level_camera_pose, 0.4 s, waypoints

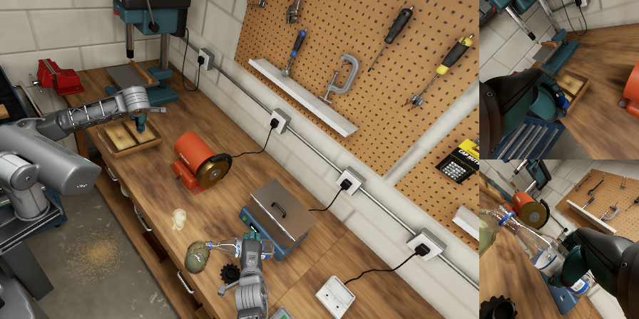R 242 860 445, 20 80 56, -3 -57 82, 56, tips 15 11 124, 21 81 125, 4 83 125, -12 83 122. L -207 758 839, 0 100 -2, 28 -2 -96, 22, tips 15 -29 124, 25 -67 126, 6 -65 125, -11 -43 56. Base. Camera 1002, 18 70 70, 97 -24 0
R561715361520580556497443582056t500500500i500500500m500500500r500500500 L448690460500600498528498404022t500500500i500500500m500500500r500500500 B500500500

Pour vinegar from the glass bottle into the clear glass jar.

R561714361521580556496443582042t501547484i499475495m500486497r500494500 L448689460500600498528498404007t504470488i496521492m500513494
